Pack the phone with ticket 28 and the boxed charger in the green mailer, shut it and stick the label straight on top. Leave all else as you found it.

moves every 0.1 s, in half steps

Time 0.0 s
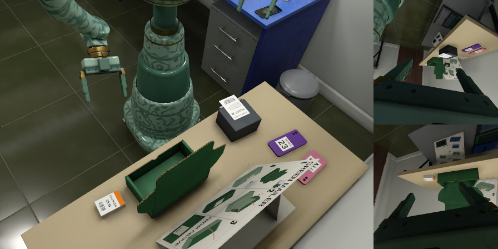C554 R453702412520562425588521542110e428605419 L580685513469564430582482446110e566642618

hold
B501500498
B502500492
B504501483
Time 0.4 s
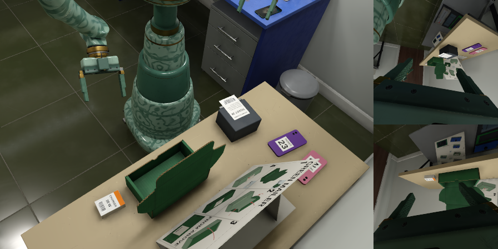C554 R451702413519562424589521540110e427605420 L580685512468564431582482445110e567642617

B506501474
B507501467
B509501459
B511502451
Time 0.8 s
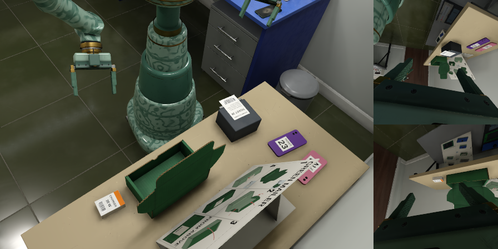C554 R441702417511562423593521530110e419605426 L580685501460564435575482436110e578642608

B513502445
B514502439
B516502433
B517502429
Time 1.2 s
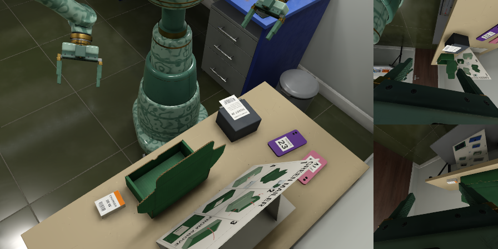C554 R426702427496562422597521512110e406605439 L578685483448564444562482423110e595642589

B517502425
B518502421
B519502419
B519502418
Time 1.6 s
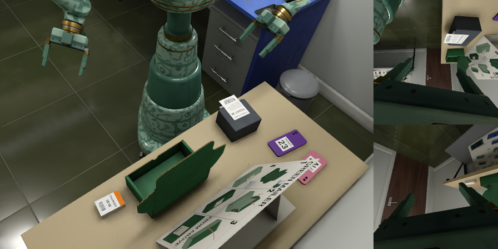C554 R409702443477562425597521488110e393605459 L570685461436564458541482411110e612642561

B520502417
B519502418
B519502419
B518502422
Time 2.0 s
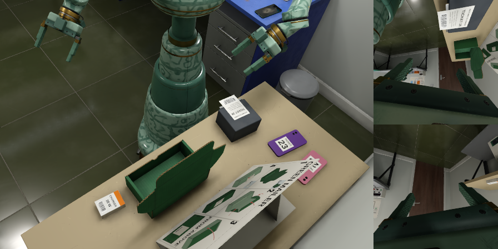C554 R396702463460562433591521465110e384605483 L557685441428564474518482403110e622642528

B518502425
B517502429
B515502434
B514501439
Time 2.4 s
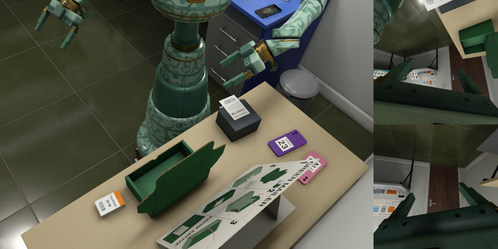C554 R390702482447562443582521447110e382605505 L542685427424564490498482402110e624642497

B513501446
B511502453
B509502460
B507501468
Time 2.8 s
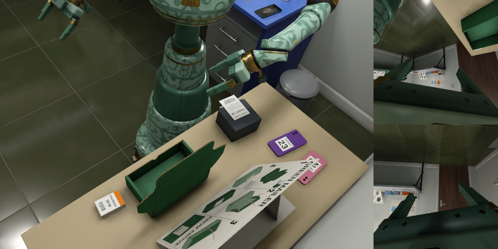C554 R387702495439562451574521436110e383605520 L532685420424564500484482403110e622642477

B506501475
B504500484
B502500493
hold
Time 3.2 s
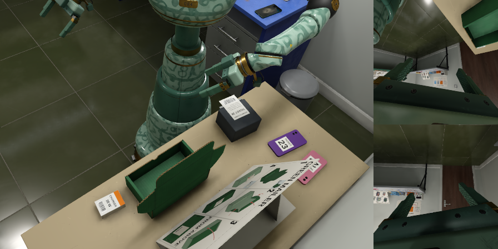C554 R387702499437562453571521433110e384605525 L528685418424565504480482404110e620642470

hold
hold
hold
hold
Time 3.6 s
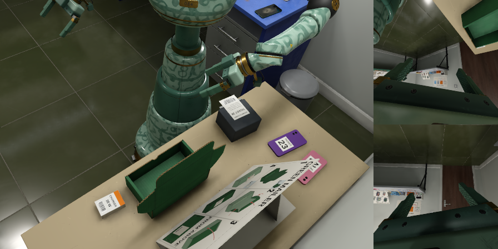C554 R387702499437562453571521433110e384605525 L528685418424564503481482404110e620642470

R501500497500498500500
R506504490502494499500
R512508479504488500500
R519512466507480501500
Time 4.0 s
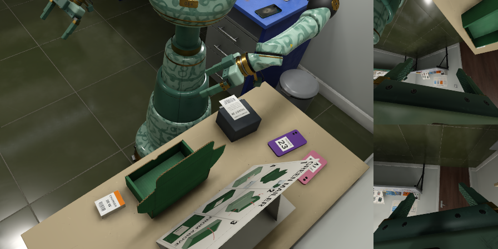C554 R389703496441563451576523439110e384605525 L528685418424564503481482404110e620642470

R528516453507470501500
R537518440510462502500
R544520430512456506500e506514504
R552520419510448506500e507516505
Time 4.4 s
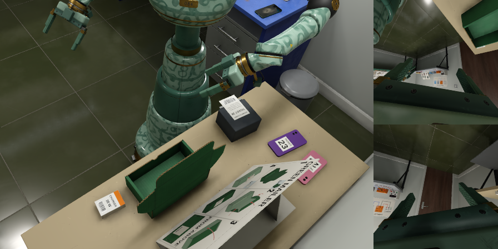C554 R397707482455566440589529465110e385608524 L528685418424564503481482404110e620642470

R557516412510440511500e506518499
R565512404507432514500e506520495
R570508402507426519500e509522496
R576502401502420523500e508522494
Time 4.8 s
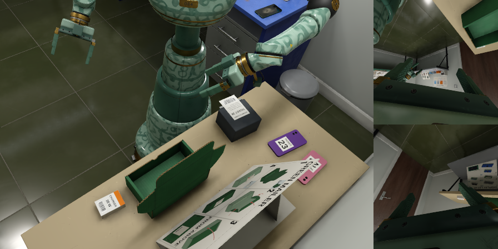C554 R412710461481566427589543515110e387613524 L528685418424565503481482404110e620642470

R579494402499416530500e509524491
R579488406494412534500e511524490
R579482411490408538500e513526489
R576476419483408544500e512526488
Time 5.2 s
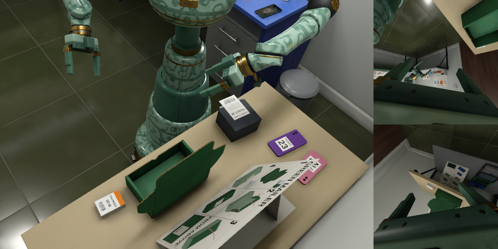C554 R429707441514561422548565559110e390619522 L528685418424565503481482404110e620642470

R573472427478408546500e513528485
R568468434473406549500e515528484
R560466444467406551500e515528486
R552466455464408551500e517528485
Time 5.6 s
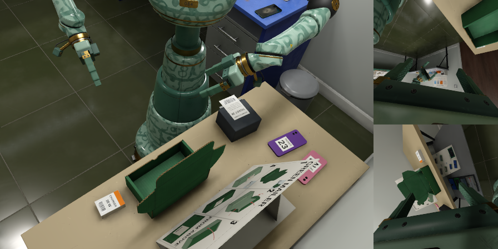C554 R443701427545556430476583551110e393625519 L528685418424565503481482404110e620642470

R541468465463412551500e516528483
R533468473457412550500e517526481
R523474482456416548500e516524479
R514474487457420543500e516522479
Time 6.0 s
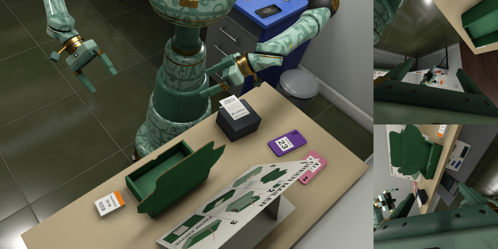C554 R449694422564556447431572492110e396630515 L528685418424564503481482404110e620642470

R505478491458422542500e514522478
R496480497459428540500e514518478
R492484502459432535500e513516480
R487486504464436531500e513514480
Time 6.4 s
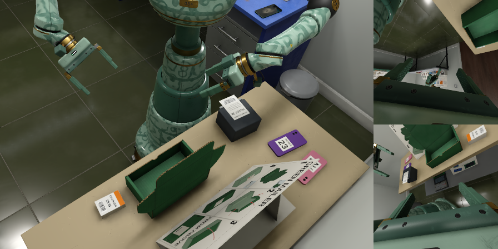C554 R448690422570562465434539436110e399635510 L528685418424564503481482404110e620642470

R482488504467442529500e513514480
R482490504470448526500e511512481
R482494504475454521500e509510482
R482494504479460517500e508508485
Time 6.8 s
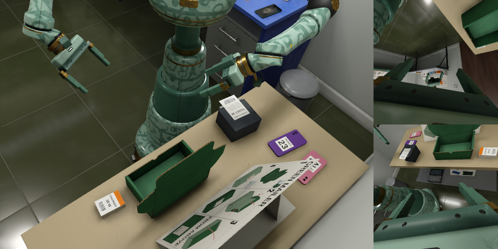C554 R444688422569568477459512410110e402637507 L528685418424564503481482404110e620642470

R485494505483466515500e506506488
R488496503487474511500e505506491
R490496503491482509500e504504494
R493498503495490504500e503502496
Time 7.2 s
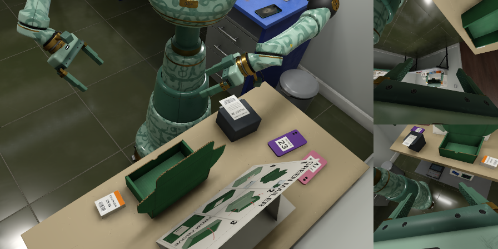C554 R442687423567572483475501403110e403638505 L528685418424564503481482404110e620642470

hold
hold
R500498500498500501468 L526500494489512496484
L555502485476524492500
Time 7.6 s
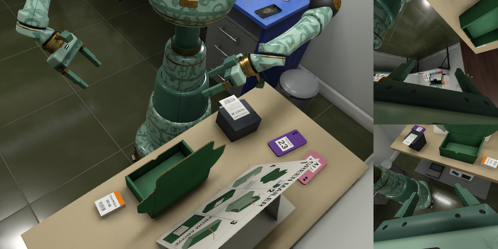C554 R441687423567572483476500403078e403639505 L532685417425566504474477406094e621641469

L574504478468532489500
R502500499 L582506471464538486500
L585506470462540485500
L585506470462540485500
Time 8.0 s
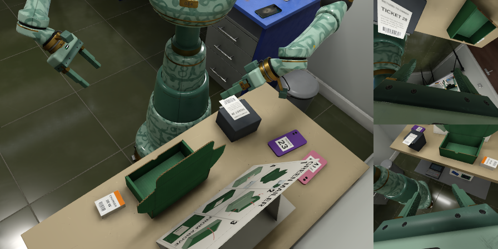C554 R442687423567572483476500403078e403639505 L550686412434575504447457427094e628635468

L585506470462538485500
L584504471462538485500e521482506
L585504470462540485500e518484509
L584506471462538485500
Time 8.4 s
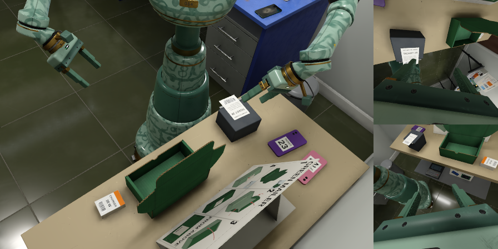C554 R442687423567572483476500403078e403639505 L568687405443582500425448460094e633630469

L579504471464536486500
L574504473467534487500
L571502472467532487500
L573504471467534487500
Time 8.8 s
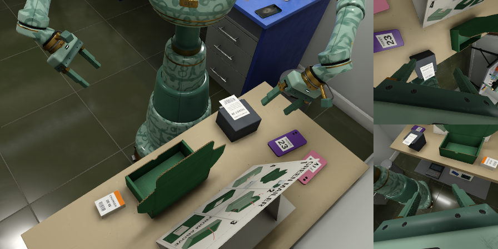C554 R442687423567572483476500403078e403639505 L585688399450586492414449494094e636627471

L576504470464536486500
L582502467462538485500
L584502468462538485500
L584502468462538485500
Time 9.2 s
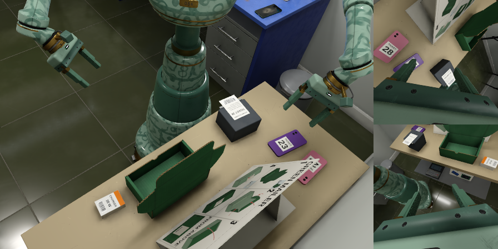C554 R442687423567572483476500403078e403639505 L603689392455587481413462532094e638625473

L584500466462538485500
L582500467462538485500
L582502467461538483500
L579502466462538485500
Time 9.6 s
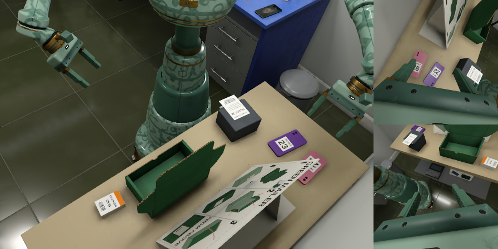C554 R442687423567572483476500403078e403638505 L621689385457585469424485564094e638625473

L570500470467532487500
L553498476475524490500
L527498487486512494500
L507500497
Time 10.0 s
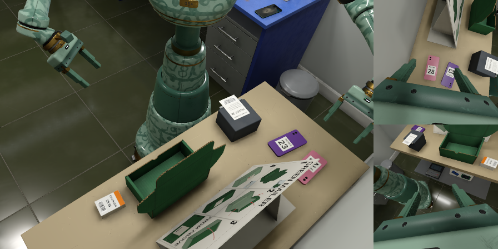C554 R442687423567572483476500403078e403638505 L630690381457582462434500575094e636626470

hold
L500498500500500500500
hold
L500500500
hold
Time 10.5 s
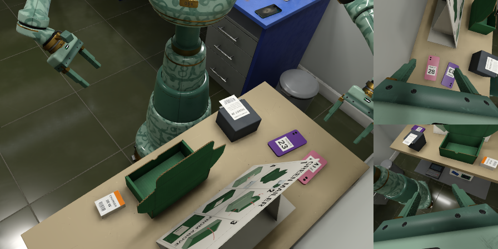C554 R442687423567572483476500403078e403638505 L630690381457582462434500575094e636626470

R501506502e490500498 L498506501e496512502
R501518502e483502497 L498516501e496524502
R498528501e482514495 L498530501e498534501
R497538499e484524494 L500540500e500540500
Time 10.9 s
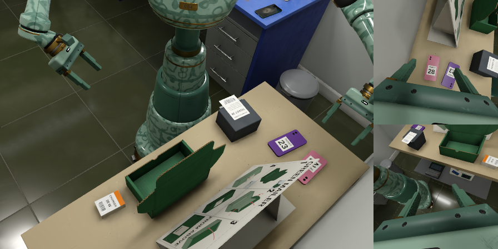C554 R442691423567572483476500403078e401640504 L630693381457582462434500575094e636631471

R500550500e488530494 L500550500e499546498
R500552500e491534495 L500552500e496546497
R500546500501500502500e491534495 L500546500e499544498
R501540502e492534497 L501540502e503540501
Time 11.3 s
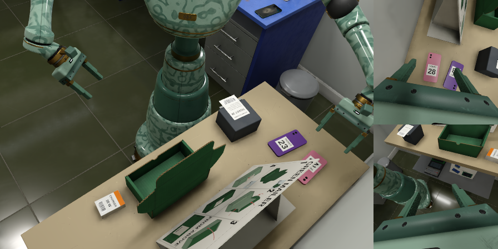C554 R442702423567572483476500403078e399647503 L630704381457582462434500575094e635641470

R501538502e492532497 L501540502e503540501
R498540501e492534497 L500540500e502540499
R500542500e494536496 L500542500e502542499
R500542500e494534496 L500542500e502542499
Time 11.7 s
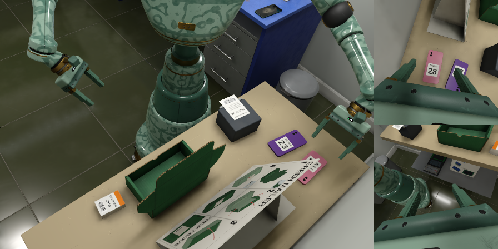C554 R442711423567572483476500403078e397654503 L630713381457582462434500575094e636650470

R500540500e492534497 L500540500e502540499
R500536500e492532497 L501538502e504538500
R501538502e492532497 L499538503e503540501
R500538500e494532496 L498538501e502538499
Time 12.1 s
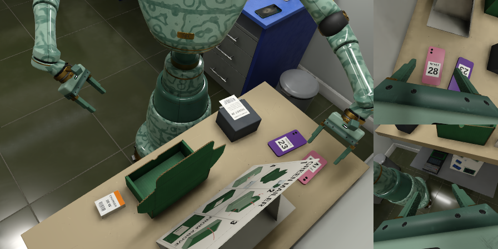C554 R442720423567572483476500403078e396661502 L630722382457582462434500575094e636658470

R500536500e492530497 L500536500e504536498
R498536501e491530495 L500536500e504536500
R498532501e489528496 L500532500e507536501
R500522500e486520498 L500520500e511528504
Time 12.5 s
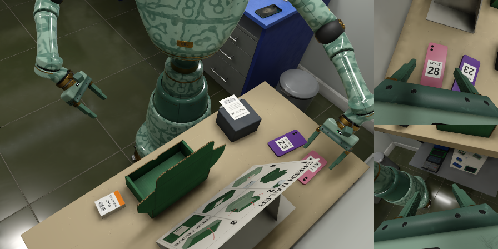C554 R442728423567572483476500403078e394668501 L630730382457582462434500575094e637666471

Re489506496 L500508500
hold
hold
hold
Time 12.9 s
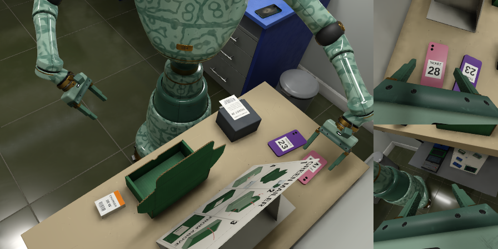C554 R442729423567572483476500403078e392668501 L630731381457582462434500575094e638668471

hold
L494514496
L486528494
L482532491
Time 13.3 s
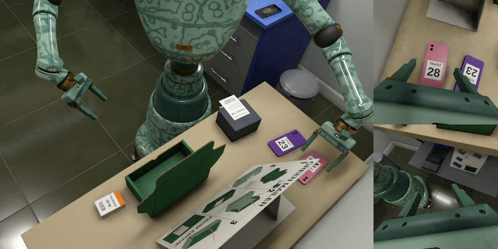C554 R442729423567572483476500403078e392669501 L628734381457582462434500575094e636670470

L487530491
L490528494
L495524498
L500516500
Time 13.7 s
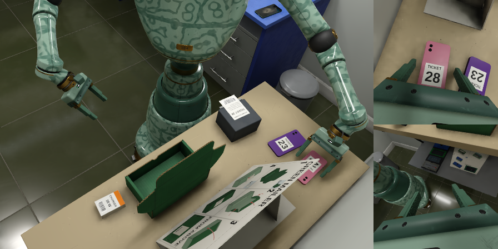C554 R442729423567572483476500403078e392669501 L626740379457582462434500575094e633673467

L500510500
L500506500
hold
hold
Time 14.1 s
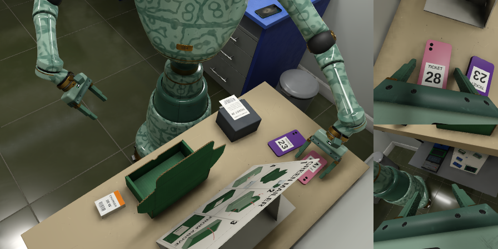C554 R442729423567572483476500403078e392669501 L626742379457582462434500575094e632674466

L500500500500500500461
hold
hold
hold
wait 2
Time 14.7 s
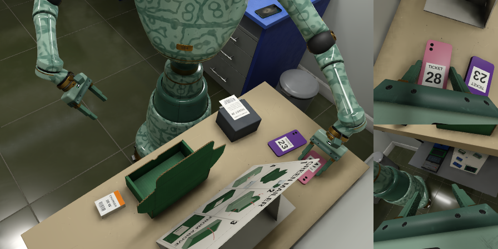C554 R442729423567572483476500403078e392669501 L626742379457582462434500575067e632674466

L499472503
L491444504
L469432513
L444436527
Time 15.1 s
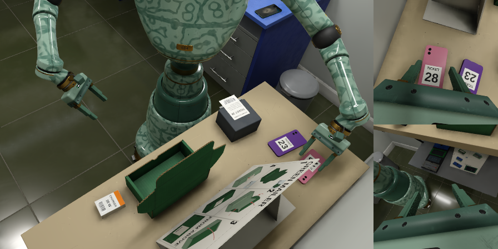C554 R442729423567572483476500403078e392669501 L624732380458582462434501575068e637670471

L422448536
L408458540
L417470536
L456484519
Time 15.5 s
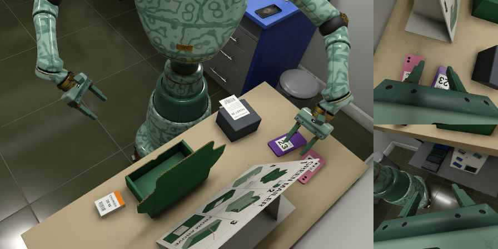C554 R441729423567572483476500403078e392669501 L607723387458582462434501575055e642664479

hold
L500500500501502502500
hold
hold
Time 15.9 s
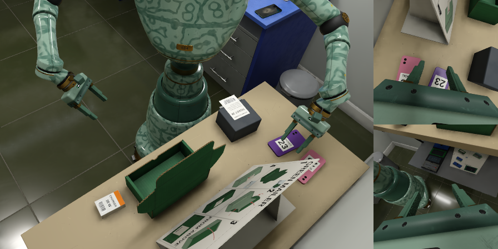C554 R442729423567572483476500403078e392669501 L605723388457582462434500575055e642664479

L525512492
L548524485500498500500
L554528483
L551526482500498500539
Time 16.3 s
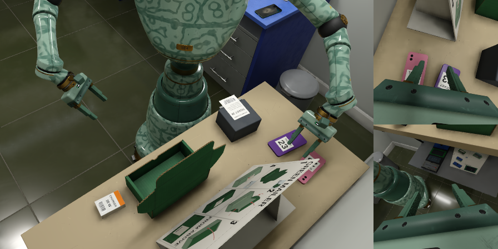C554 R442729423567572483476500403078e392669501 L613727386457582462434500575055e641666477

L552526484
L552526484
L552526484499498498500
L548524485
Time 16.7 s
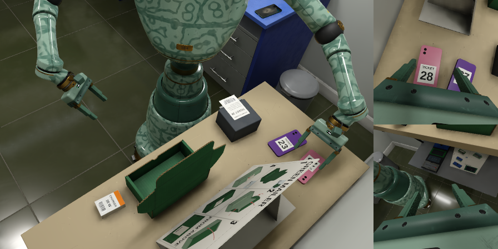C554 R442729423567572483476500403078e392669501 L624733382457582462433500575094e638669473

L530514492
hold
L500500500
hold
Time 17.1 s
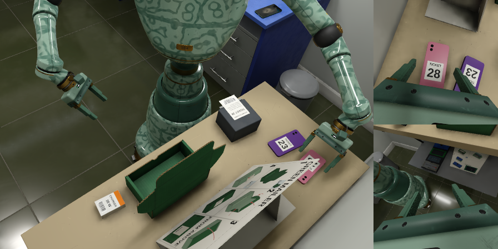C554 R442729423567572483476500403078e392669501 L628735381457582462433500574094e637669470

L499502498
L492512497500498500500
L484524494
L487528495
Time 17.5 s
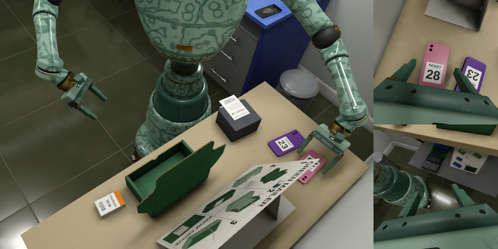C554 R442729423567572483476500403078e392669501 L626737380458582462433500574094e635671470

L496526495
L499518498
L500510500
L501506502
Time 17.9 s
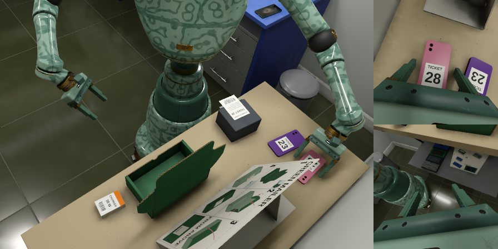C554 R442729423567572483476500403078e392669501 L625742380458582462433500574094e633673468

hold
hold
L498500501500500500461
hold
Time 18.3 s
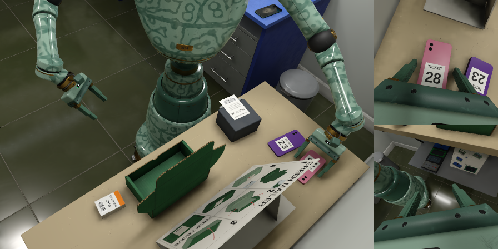C554 R442729423567572483476500403078e392669501 L625742380457582462433499574074e633673468

hold
hold
hold
hold
L498474501
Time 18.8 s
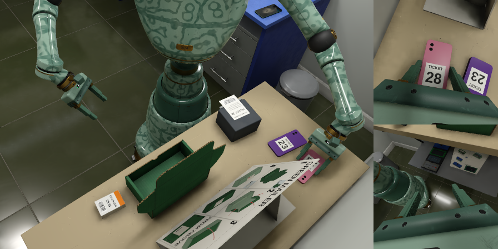C554 R442729423567572483476500403078e392669501 L625742380458582462433500574067e633673468

L493446503
L470432512
L445434524
L424444535
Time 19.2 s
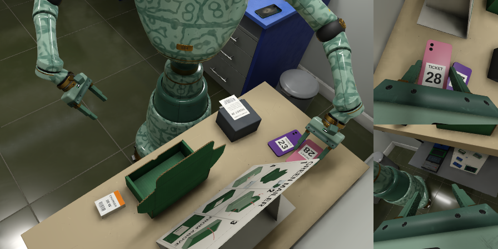C554 R442729423567572483476500403078e392669501 L617728383459582461432501573067e640667474

L410456539
L404464540e512488525
L403464538e506494517
L402466536e502500508
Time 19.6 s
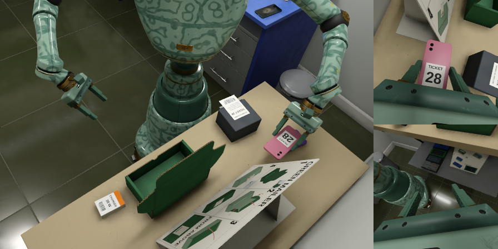C554 R442729423567572483476500403078e392669501 L597720391459582461432501573067e643663480

L401468535501502502500e496508500
L400472528e485522492
L400474522
L397478517
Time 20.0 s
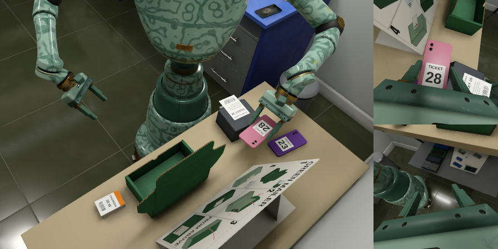C554 R442729423567572483476500403078e392669501 L575715397458582461432500574067e640668479

L396482510
L399488502499502503500
L400494495e430558461
L410500488
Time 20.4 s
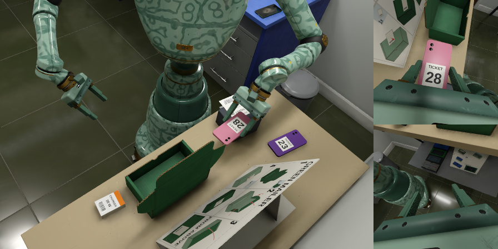C554 R442729423567573483476500403078e392669501 L553713396457582462433500574067e628679470

L422502480
L421506474
L413508467
L407510459500502500500
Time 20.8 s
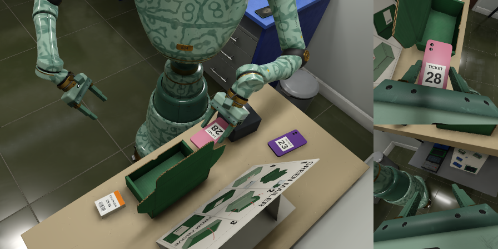C554 R442729423567573483476500403078e392669501 L534715389457582462433500575067e612687460

L410510452
L415508443498502501500
L421506434498504501500
L429506423
